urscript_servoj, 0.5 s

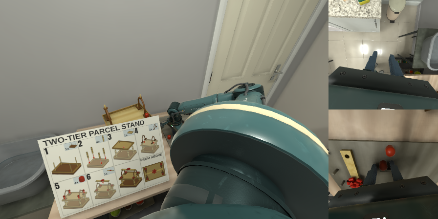R joints -33 81 4 99 -110 67 -56, 296 -535 848, -5 -12 -99, 93 -37 0, 36. L joints 117 74 -101 99 -95 98 62, 456 456 1165, 20 18 -96, 65 -76 -1, 34. Torso joints 470. Base. Head -56 36. Camera 78 -73 1413, 45 -67 -59, -83 -55 0
servoj([-0.5742, 1.4177, 0.0724, 1.7339, -1.9212, 1.1698, -0.9727]) # right
rq_move(171) # right
servoj([2.0467, 1.2989, -1.7578, 1.7194, -1.6536, 1.7036, 1.0831]) # left
rq_move(177) # left
set_torso([0.470])
set_base([0.000, 0.000, 0.0000])
set_head([-0.9843, 0.6299])

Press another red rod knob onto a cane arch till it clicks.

servoj([-0.5693, 1.4178, 0.0679, 1.7337, -1.9210, 1.1705, -0.9724]) # right
rq_move(255) # right
servoj([2.0464, 1.2978, -1.7578, 1.7184, -1.6535, 1.7036, 1.0833]) # left
set_head([-0.9823, 0.6295])
